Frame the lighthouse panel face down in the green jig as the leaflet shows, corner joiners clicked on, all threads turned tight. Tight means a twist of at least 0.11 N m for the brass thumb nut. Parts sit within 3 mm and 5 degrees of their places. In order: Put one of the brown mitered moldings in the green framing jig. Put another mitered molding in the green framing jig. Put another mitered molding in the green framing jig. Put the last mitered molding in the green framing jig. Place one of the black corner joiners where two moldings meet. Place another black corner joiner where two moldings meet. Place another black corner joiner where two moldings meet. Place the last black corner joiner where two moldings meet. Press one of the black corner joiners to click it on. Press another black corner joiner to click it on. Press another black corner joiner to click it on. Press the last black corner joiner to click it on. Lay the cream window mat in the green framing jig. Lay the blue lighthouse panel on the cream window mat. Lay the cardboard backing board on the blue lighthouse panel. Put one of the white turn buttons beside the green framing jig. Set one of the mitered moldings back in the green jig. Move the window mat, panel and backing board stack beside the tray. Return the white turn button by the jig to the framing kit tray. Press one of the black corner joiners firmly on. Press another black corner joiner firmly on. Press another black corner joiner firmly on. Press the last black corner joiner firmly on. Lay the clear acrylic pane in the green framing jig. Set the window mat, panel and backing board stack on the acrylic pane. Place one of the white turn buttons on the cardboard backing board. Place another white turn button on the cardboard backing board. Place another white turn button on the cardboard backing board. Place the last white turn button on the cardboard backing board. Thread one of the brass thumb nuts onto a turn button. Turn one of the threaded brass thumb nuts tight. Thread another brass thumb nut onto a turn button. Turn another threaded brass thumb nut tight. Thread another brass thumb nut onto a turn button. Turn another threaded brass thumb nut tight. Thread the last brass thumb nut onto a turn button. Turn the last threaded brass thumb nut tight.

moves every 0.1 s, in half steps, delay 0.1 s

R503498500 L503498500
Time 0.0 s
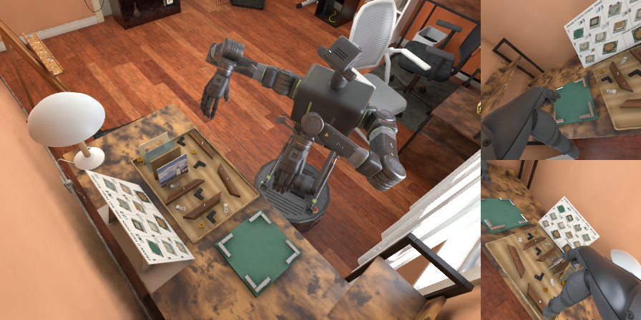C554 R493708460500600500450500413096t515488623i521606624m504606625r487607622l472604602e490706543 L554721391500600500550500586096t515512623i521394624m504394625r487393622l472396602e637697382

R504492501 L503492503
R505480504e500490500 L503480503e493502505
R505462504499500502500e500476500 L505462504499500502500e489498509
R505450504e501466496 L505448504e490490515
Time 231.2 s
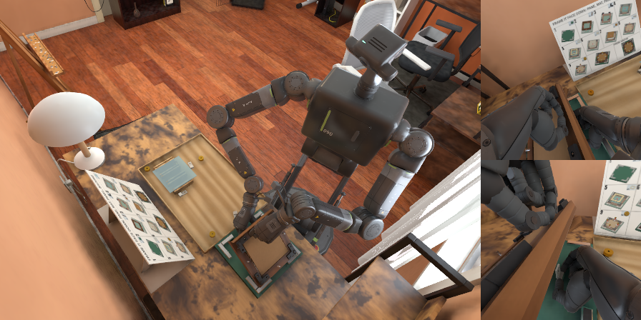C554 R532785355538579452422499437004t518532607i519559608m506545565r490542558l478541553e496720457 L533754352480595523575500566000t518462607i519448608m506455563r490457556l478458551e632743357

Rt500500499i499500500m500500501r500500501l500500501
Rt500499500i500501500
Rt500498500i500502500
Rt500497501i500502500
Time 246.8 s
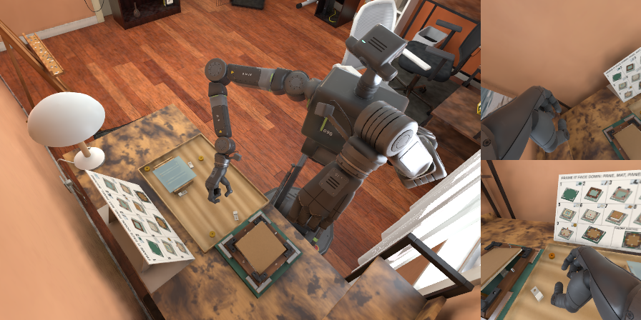C554 R502768389538579451422499437015t517526606i517568608m506544574r490540566l479539560e492693495 L540634312500600500575500566006t517468606i518438608m506457574r490459566l478461559e615636347

R476498527506500505500
R450496557512500511500
R430496580517498514500
R428496586518498516500
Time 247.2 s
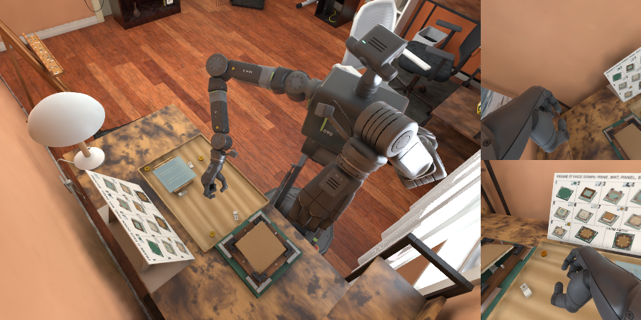C554 R495769396535583456422499437015t517526606i517568608m506544574r490540566l479539560e493690499 L540634312500600500575500566006t517468606i518438608m506457574r490459566l478461559e615636347

R424496587520498517500
R421496588520500517500
R422494586518498516500
R422496589520498517500
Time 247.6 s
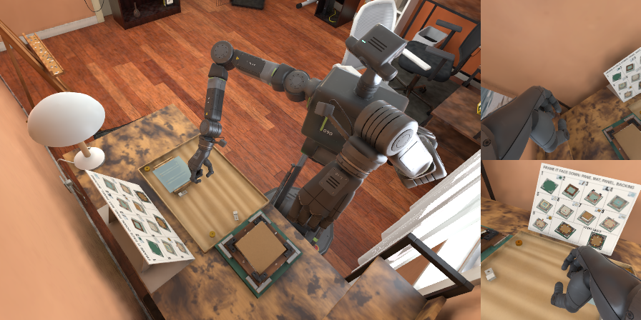C554 R477768417524592469423499436015t517526606i517568608m506544574r490540566l479539560e499680510 L540634312500600500575500566006t517468606i518438608m506457574r490459566l478461559e615636347

R424496587520498517500
R422498586520500517500e517480526
R422498586521500516500e515486519
R424498587521498516500
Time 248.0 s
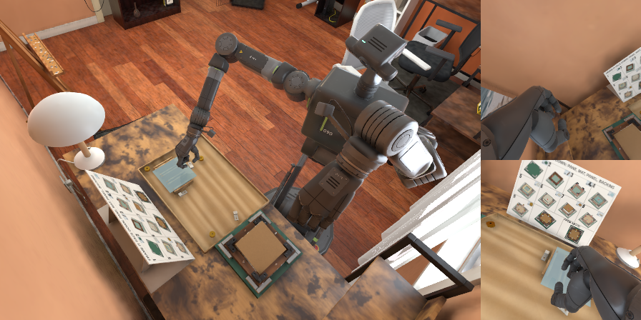C554 R460769435514597482424499436015t517526606i517568608m506544574r490540566l479539560e502676515 L540634312500600500575500566006t517468606i518438608m506457574r490459566l478461559e615636347

R424496587518498516500
R424498587518498516500
R429512581518498516500
R436528574517498514500t501503500i501497500
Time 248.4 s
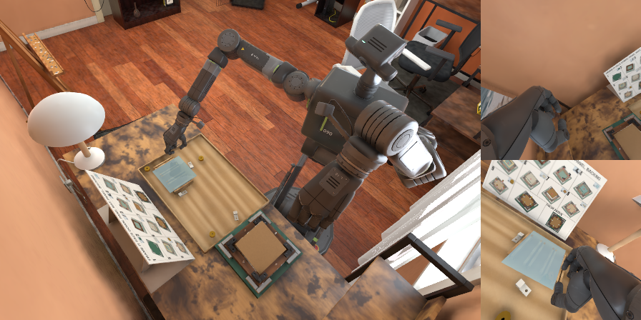C554 R445769453504600494425500434015t517526606i517568608m506544574r490540566l479539560e504674516 L540634312500600500575500566006t517468606i518438608m506457574r490459566l478461559e615636347

R459552547512500511500t501505500i501495500
R483564520
R499546502i500495500
R503518500i500495500
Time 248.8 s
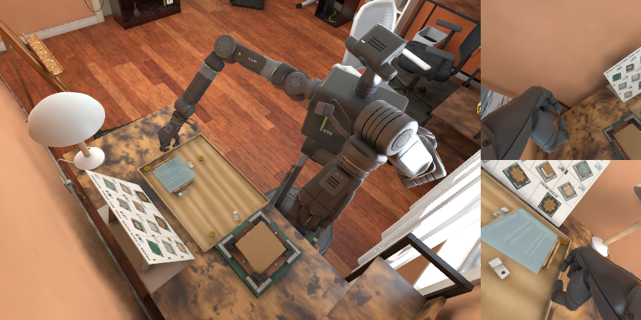C554 R439780459500600500425500434007t518531606i518562608m506544574r490540566l479539560e500678512 L540634312500600500575500566006t517468606i518438608m506457574r490459566l478461559e616636347

R503500500t500502500i500495500
Rt500503500i501495500
Rt500504500i501495500
Ri501495500
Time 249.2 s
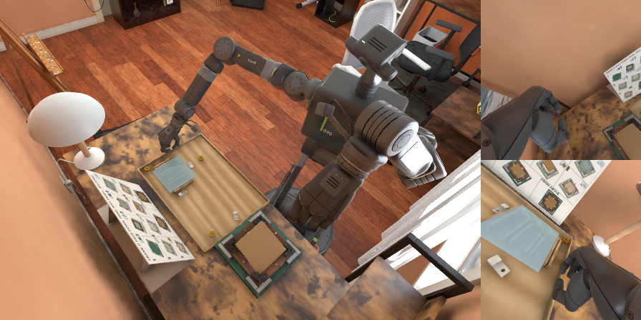C554 R439781460500600500425500434001t518534606i519556608m506544574r490540566l479539560e500679512 L541634312500600500575500566006t517468606i518438608m506457574r490459566l478461559e616636347

Rt500503500i500495500
Rt500503500
R504500498t500503500
R505512497t500503500
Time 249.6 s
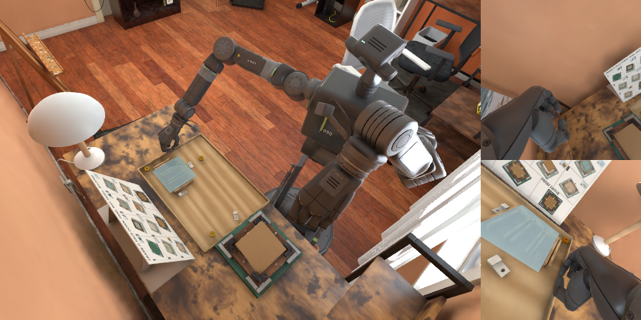C554 R439781460500600500425500434000t518537606i519552608m506544574r490540566l479539560e500679512 L540634312500600500575500566006t517468606i518438608m506457574r490459566l478461559e616636347

R507526495t500504500
R507530495t500505500
R505528497t500501499i500498499l500501499
R501522498t500502498i501496498m500500498r500500498l500501498
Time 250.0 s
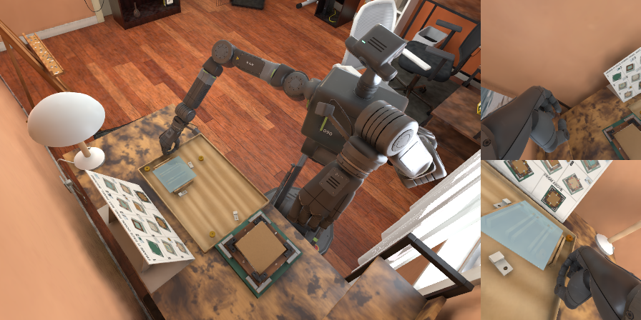C554 R439786459500600500425500434000t518540607i519552609m506544574r490540566l479539560e499681510 L540634312500600500575500566006t517468606i518438608m506457574r490459566l478461559e616636347

R500516500m500500497r500500497l501500497
R496506505m500500497r500500497l501500497
R495500509m500500497r500500497
R491498513l500501498
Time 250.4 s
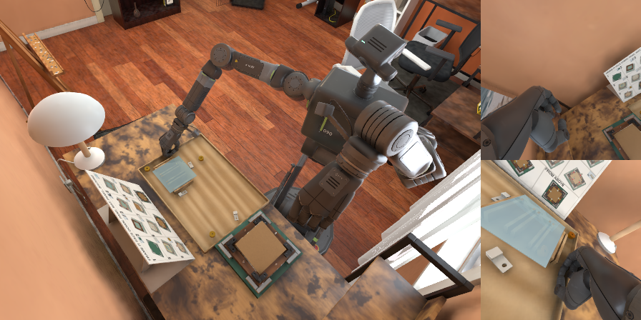C554 R438789460500600500424500435000t518540606i520551608m506544570r490540562l479539557e498683508 L541634312500600500575500566006t517468606i518438608m506457574r490459566l478461559e616636347

R486498517m500500498r500501498e498504496 Le499500502
R486498517
R483494517t499504498i500497498e497498492 Le506494490
R487500515t500506497i501494497m500500499r499500499l500500499
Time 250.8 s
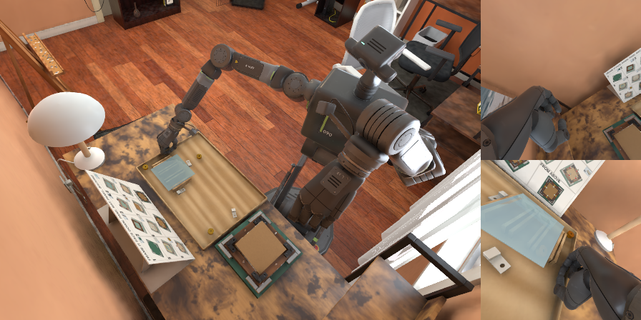C554 R435790463500600500424500434000t518540606i519550607m506544568r490541561l479540555e497685508 L540635312500600500575500566006t517468606i518438608m506457574r490459566l478461559e615637348

R483494517t500507496i501494496m500500497r499501497l500500498
R484498515i501494496
R481494515m500500497r500501497l500501498
R480494517r500501498l500501498
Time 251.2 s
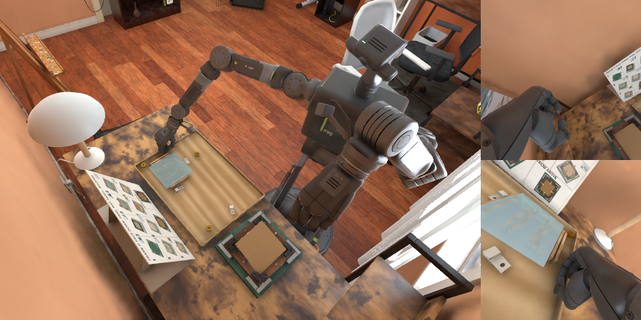C554 R432789466500600500425500434000t519540606i519550607m507544565r490542558l478541553e497685507 L541634312500600500575500566006t517468606i518438608m506457574r490459566l478461559e616636347

R481494515m500501498r500501498
R483494517l500501499
R484494518m500501499
R484496518
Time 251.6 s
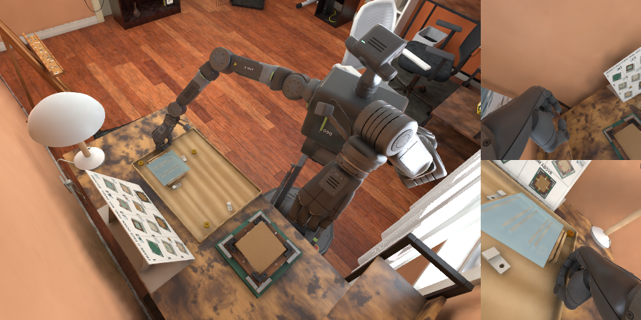C554 R428789469500600500425500434000t519540606i519550607m507545563r490543556l478542551e497687507 L540634312500600500575500566006t517468606i518438608m506457574r490459566l478461559e616636347

R484496518
R483496517
R484494515
R489490509
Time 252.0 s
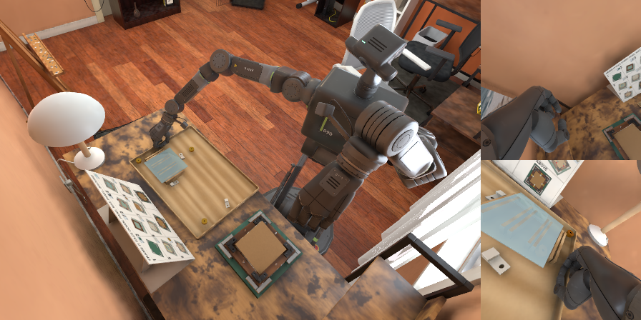C554 R425789472500600499425500434000t519540606i519550607m507545563r490543556l478542551e497689507 L541634312500600500575500566006t517468606i518438608m506457574r490459566l478461559e616636347

R497484503
R501468498
R504454498
R504446498t500506497i501495497
